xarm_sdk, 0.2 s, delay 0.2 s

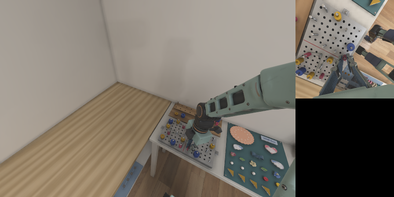R 346 176 52, 0 0 -100, -64 -77 0, 15. Base. Camera -13 185 647, 60 45 -66, 60 -80 0
arm.set_servo_cartesian([346.1, 175.9, 51.5, -179.9, 0.3, -39.5])
arm.set_gripper_position(92)
base.move(0.0, 0.0, 0.0)

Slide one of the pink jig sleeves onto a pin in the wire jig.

arm.set_servo_cartesian([346.2, 176.0, 40.4, -179.9, 0.3, -39.5])
arm.set_gripper_position(57)
base.move(0.1, 0.1, 0.0)
